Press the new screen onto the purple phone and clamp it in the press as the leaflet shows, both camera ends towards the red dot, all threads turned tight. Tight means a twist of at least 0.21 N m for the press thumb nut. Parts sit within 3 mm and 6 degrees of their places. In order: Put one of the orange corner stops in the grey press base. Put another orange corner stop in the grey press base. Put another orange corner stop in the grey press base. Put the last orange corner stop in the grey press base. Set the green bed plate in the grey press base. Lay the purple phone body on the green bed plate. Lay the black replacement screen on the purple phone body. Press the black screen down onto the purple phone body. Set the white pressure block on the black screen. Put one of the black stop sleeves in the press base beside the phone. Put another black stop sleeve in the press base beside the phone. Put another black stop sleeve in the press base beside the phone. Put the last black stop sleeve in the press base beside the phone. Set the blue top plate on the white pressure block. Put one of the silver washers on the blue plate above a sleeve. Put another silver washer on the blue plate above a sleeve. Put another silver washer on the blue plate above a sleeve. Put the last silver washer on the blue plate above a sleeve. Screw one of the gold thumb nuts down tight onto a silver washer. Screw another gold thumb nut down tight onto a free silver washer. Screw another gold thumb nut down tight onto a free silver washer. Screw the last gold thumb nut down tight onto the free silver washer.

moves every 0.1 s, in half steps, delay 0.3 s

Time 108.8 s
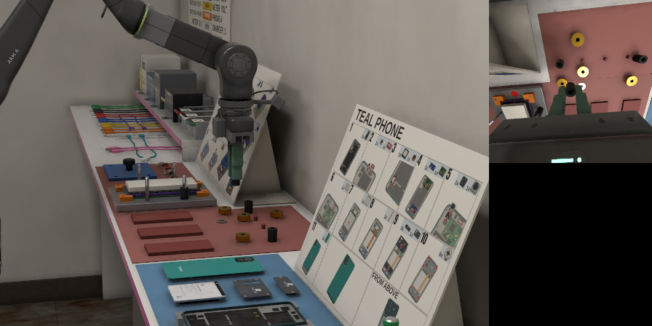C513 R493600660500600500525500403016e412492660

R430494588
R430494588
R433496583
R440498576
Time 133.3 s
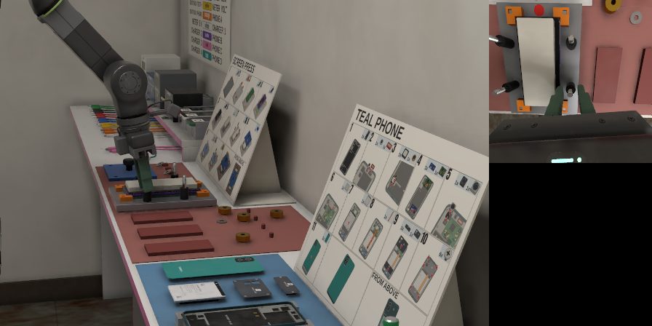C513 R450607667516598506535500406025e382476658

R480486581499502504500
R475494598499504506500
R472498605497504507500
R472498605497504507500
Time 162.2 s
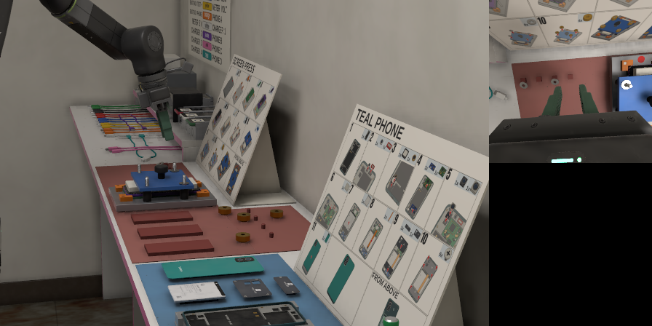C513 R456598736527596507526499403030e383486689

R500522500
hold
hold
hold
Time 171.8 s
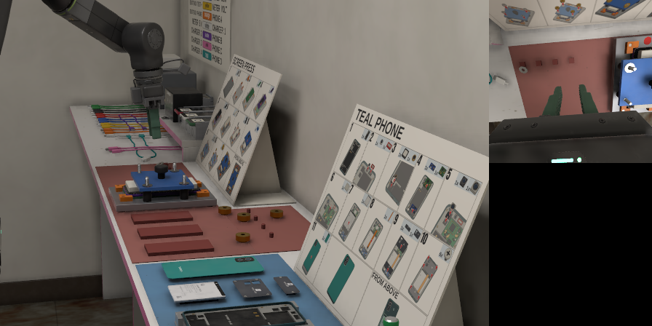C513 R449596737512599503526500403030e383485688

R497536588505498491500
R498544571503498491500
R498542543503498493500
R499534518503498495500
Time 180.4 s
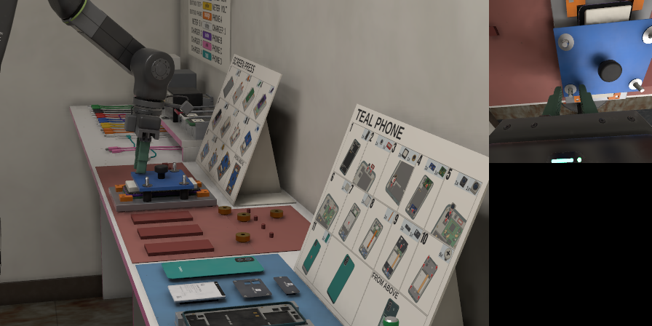C513 R443605695486599496525500403030e389482673

R585480463501500494500
R595494451501500494500
R596500444501500494500
R592504437503500493500
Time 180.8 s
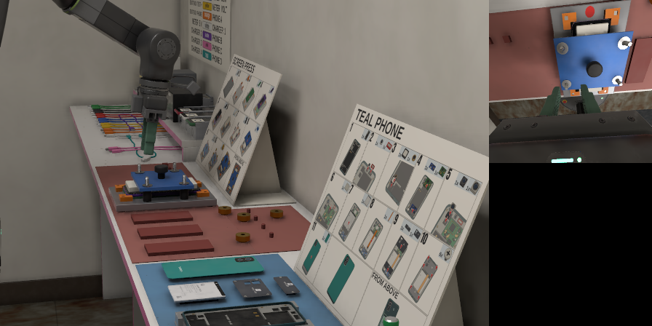C513 R452595692489599498525500403036e391481669

R587508432503500493500
R580514427501500492500
R574524424501500492500
R564538428501500492500
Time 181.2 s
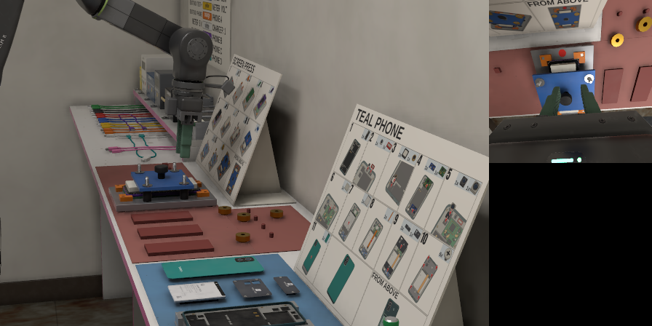C513 R473596679493600499525501403036e403487666

R552548438501500494500
R530546462501500494500
R511536482
R501518496
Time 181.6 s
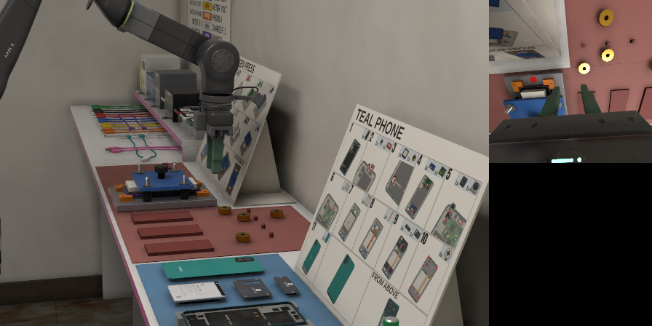C513 R488603663498600500525500403036e414493660

hold
hold
R496498501
R498502500
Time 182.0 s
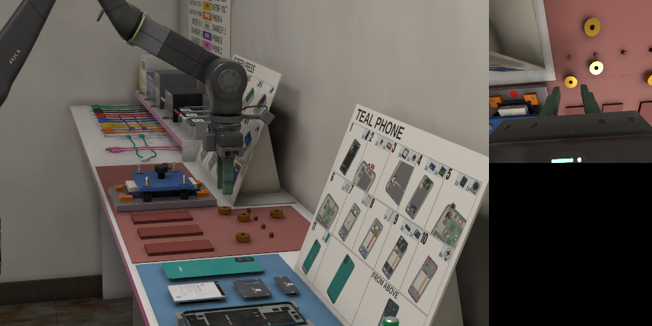C513 R491609659500600500525500403036e417495660

R498516498
R500532498
R500540500
R498540500
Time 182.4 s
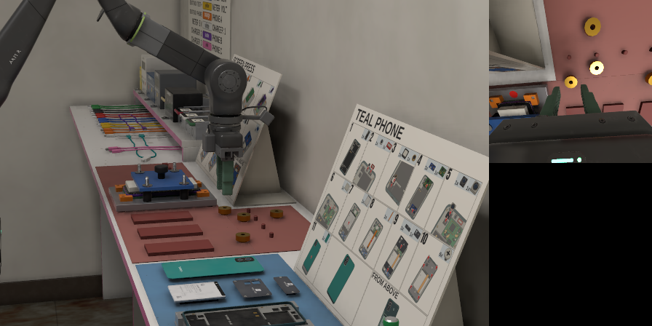C513 R491610660500600500525500403036e418496660

R498530500
R498520498
R498510498
hold
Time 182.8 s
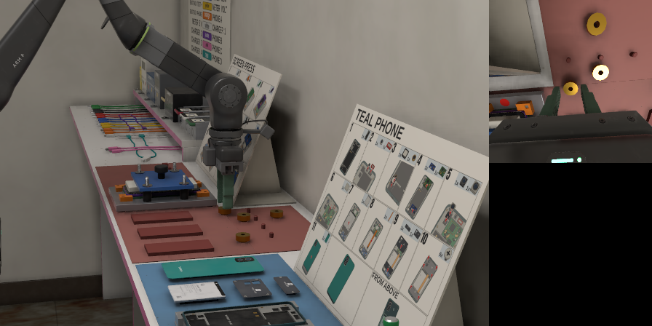C513 R491618659500600500525500403036e421499661

R498498500
R498498500500500500464
hold
hold
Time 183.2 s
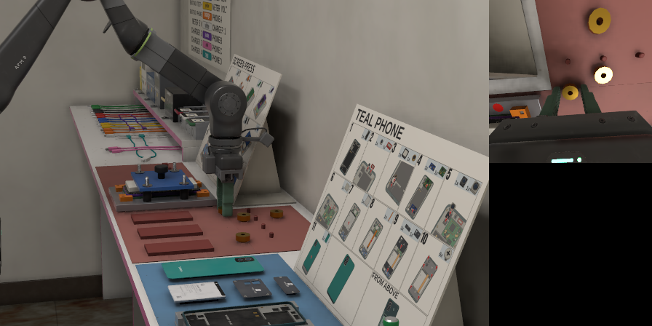C513 R491621659500600500525500403036e422500661

hold
hold
hold
hold
hold
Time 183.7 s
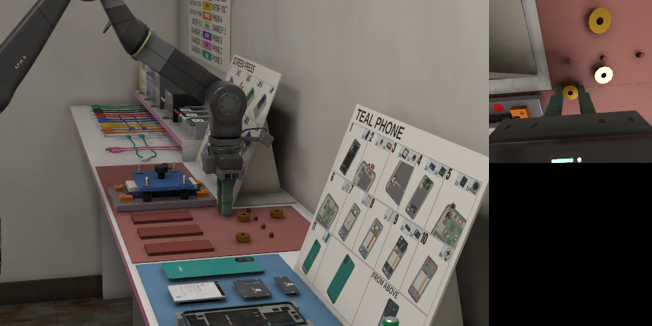C513 R491621659500600500525500403025e422500661

R498478500500488498500
R497456505500474498500
R488438514500454500500
R482434524500436500500
R470440538500428500500
R462452549500426500500
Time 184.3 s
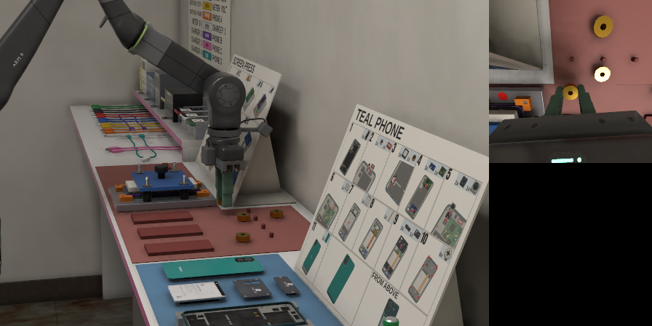C513 R490613661500600500543500410025e418496661

R458466558500426500500
R454478561500426500500
R452486563500426500500
R452492563500426500500
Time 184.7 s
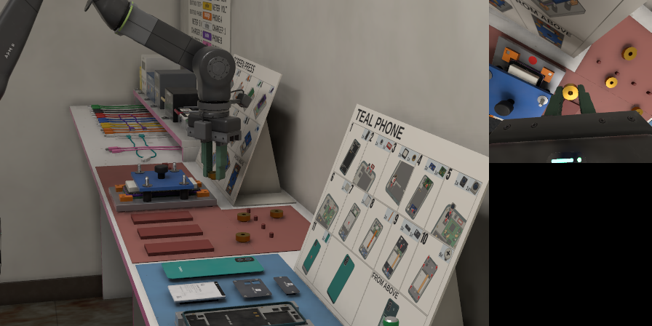C513 R483602671501600500584500446025e408489664

R452496563500426500500
R452498563500426500500
R453498565500426500500
R454498563500430500500
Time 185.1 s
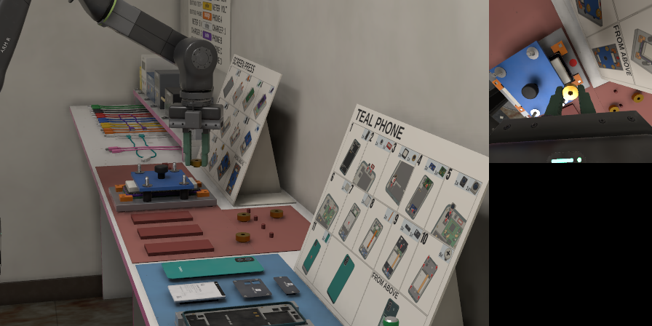C513 R473600685501600500600499499025e400486669

R460498550500442502500
R471498534500458502500
R487498517500478500500
R495500505
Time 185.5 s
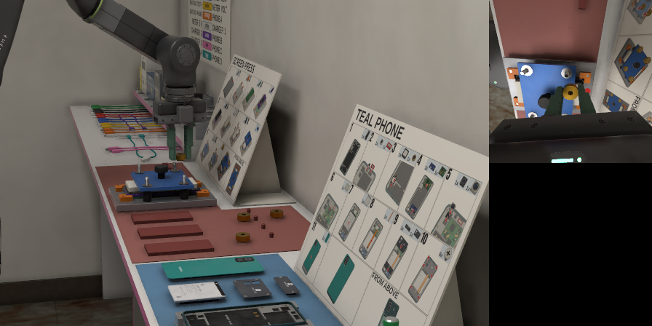C513 R464600698500600500588500548025e395485674

R498498498502500500500
R498498498
hold
R500500498
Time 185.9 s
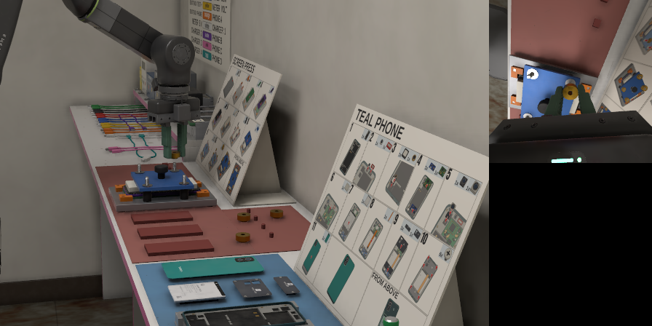C513 R462601700500600500582500557025e394484675

R500506498
R500510498
R498512498
R498512498
